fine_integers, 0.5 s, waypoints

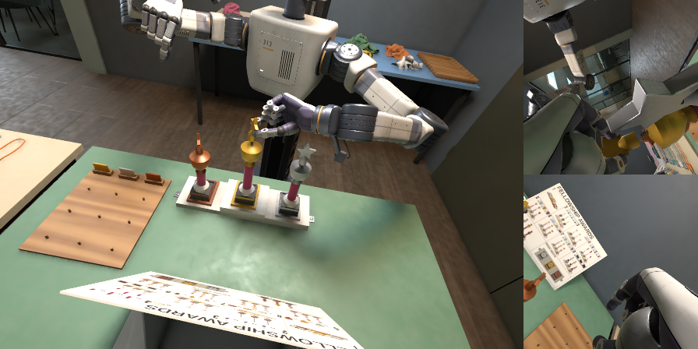R 539 -129 1171, 40 -2 -92, 75 58 31, 22, tips 15 21 124, 15 73 126, 6 43 74, -10 40 66, -21 39 59. L 547 141 1079, 60 -73 -33, 78 63 1, 10, tips 17 -29 125, 15 -64 125, 6 -45 63, -10 -43 56, -22 -42 51. Base. Camera 1009 351 1417, -67 -26 -69, -46 88 12
53852,-12897,117131,12652,24447,2343,2159,1502,2127,12413,1507,7263,12571,649,4309,7397,-1012,4003,6572,-2123,3941,5931,54713,14109,107932,8438,17545,-5846,1018,1660,-2931,12459,1527,-6430,12533,646,-4469,6266,-978,-4307,5628,-2222,-4156,5119,0,0,0

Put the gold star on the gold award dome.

53831,-12906,117128,12652,24447,2344,2169,1511,2075,12419,1502,7238,12567,634,4335,7348,-1019,3996,6576,-2162,3944,5938,54645,13945,107272,9010,18044,-5212,0,1660,-4024,12165,1696,-5336,12173,640,-4475,6265,-986,-4285,5659,-2197,-4157,5111,0,-2,0
